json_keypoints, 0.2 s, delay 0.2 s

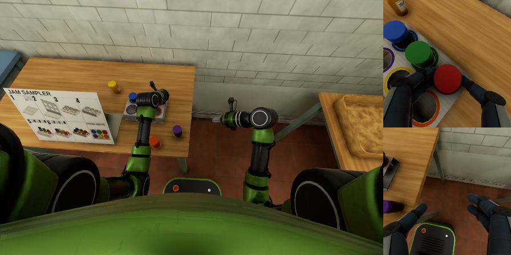R 448 -126 167, 53 15 -84, 26 -97 -1, 76, tips 0 -47 145, 12 46 147, -12 46 147. L 595 224 70, 44 32 -84, 56 -83 -2, 39, tips 0 29 145, 12 -27 146, -12 -28 146. Base. Camera 91 2 821, 41 2 -91, 6 -100 0
{"right": {"points": [385.1, -143.6, 267.3, 436.0, -79.7, 167.2, 460.6, -172.5, 166.4], "thumb": [0.0, -47.1, 145.4], "index": [11.5, 45.9, 146.7], "middle": [-11.5, 45.9, 146.7]}, "left": {"points": [542.7, 185.0, 171.0, 611.7, 199.2, 69.5, 578.5, 247.9, 70.9], "thumb": [0.0, 28.9, 145.3], "index": [11.5, -26.8, 146.0], "middle": [-11.5, -27.6, 146.3]}, "base": [0.0, 0.0, 0.000]}

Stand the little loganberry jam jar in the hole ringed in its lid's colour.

{"right": {"points": [385.2, -143.1, 267.4, 436.1, -79.0, 167.2, 460.8, -172.4, 166.5], "thumb": [0.0, -47.4, 145.4], "index": [11.5, 45.7, 146.8], "middle": [-11.5, 45.7, 146.8]}, "left": {"points": [543.0, 184.9, 168.7, 607.4, 206.0, 67.1, 582.3, 242.7, 68.6], "thumb": [0.0, 8.4, 139.2], "index": [11.5, -11.6, 142.2], "middle": [-11.5, -10.8, 141.5]}}
